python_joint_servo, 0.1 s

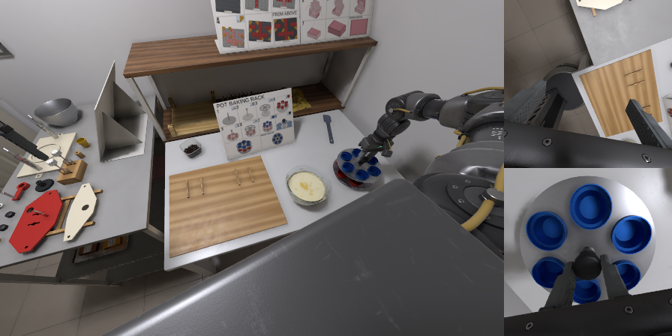R joints 78 80 -110 68 -59 9 -78, 344 -722 880, 0 0 -100, 36 93 0, 34. L joints 146 35 -132 114 -68 37 -154, 460 299 1242, 0 0 -100, 72 -69 0, 110. Torso joints 822. Base. Head -26 54. Camera 116 -33 1508, 53 -25 -81, -43 -90 0
right.servo_j([1.361, 1.404, -1.923, 1.195, -1.034, 0.161, -1.358])
right.gripper.move(0.034)
left.servo_j([2.548, 0.614, -2.306, 1.998, -1.182, 0.650, -2.689])
left.gripper.move(0.110)
torso.move(0.822)
base.move(0.000, 0.000, 0.000)
head.move(-0.449, 0.948)

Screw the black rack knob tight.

right.servo_j([1.371, 1.405, -1.945, 1.208, -1.021, 0.161, -0.818])
right.gripper.move(0.000)
left.servo_j([2.545, 0.617, -2.307, 2.001, -1.180, 0.644, -2.688])
torso.move(0.824)
